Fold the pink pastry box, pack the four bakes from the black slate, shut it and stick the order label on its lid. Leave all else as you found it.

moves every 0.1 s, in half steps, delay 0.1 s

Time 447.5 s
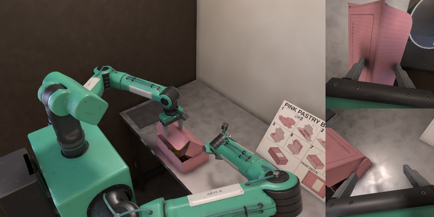C538 R552739474507579561599500488110e566656358 L504733502506600504415507447070e419676546

R513512568498464499500
R512514567498464499500
R511516564497462497500
R511514564497462497500
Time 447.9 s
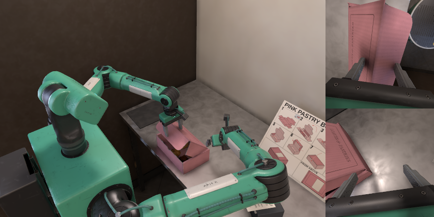C538 R556743492489580558598500519110e564668373 L504733502506600503415507447070e419676546

R508516569498462499500
R504522574498462499500
R490532578498468499500e439560608
R471544578498480499500e428550612
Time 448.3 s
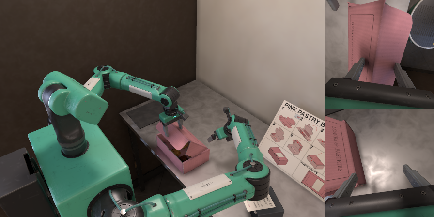C538 R558747508473582551589500546110e554683393 L504733502506600503415507447070e419676546

R454552576500490497500e421548601
R447556570e419546591
R446548552501500498500e432536566 L501506498
R452528520 L504518501503500497500
